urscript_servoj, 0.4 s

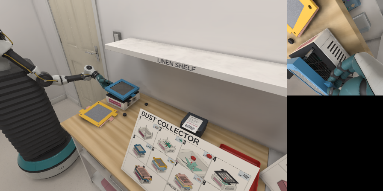R joints 24 9 61 -54 -62 -103, 545 -490 117, 44 -88 16, 0 -18 -98, 2, tips 16 40 123, 23 57 124, 6 56 125, -10 43 56, -22 41 51. Torso joints 376. Base. Camera 80 -1375 647, 56 62 -55, 74 -67 -1
servoj([0.4182, 0.1583, 1.0571, -0.9406, -1.0836, -1.7897])
rq_move(250)
set_thumb([0.016, 0.040, 0.123])
set_index([0.023, 0.057, 0.124])
set_middle([0.006, 0.056, 0.125])
set_ring([-0.010, 0.043, 0.056])
set_little([-0.022, 0.041, 0.051])
set_torso([0.376])
set_base([0.000, 0.000, 0.0000])

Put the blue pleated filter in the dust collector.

servoj([0.4183, 0.1573, 0.9974, -1.0238, -1.0519, -1.7174])
rq_move(255)
set_thumb([0.015, 0.060, 0.114])
set_index([0.022, 0.052, 0.123])
set_middle([0.006, 0.050, 0.122])
set_ring([-0.010, 0.042, 0.057])
set_base([0.000, 0.000, 0.0001])
